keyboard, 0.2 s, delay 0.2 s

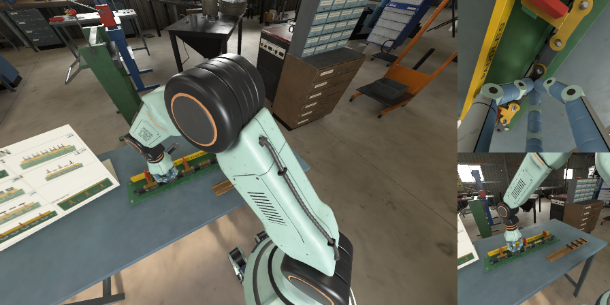R -261 583 328, -3 100 5, 46 6 -89, 0, tips 0 -9 146, 6 5 146, -6 5 146. Base. Head -28 52. Camera 643, 0 79 62, 100 0 0

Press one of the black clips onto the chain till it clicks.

> f2 x1
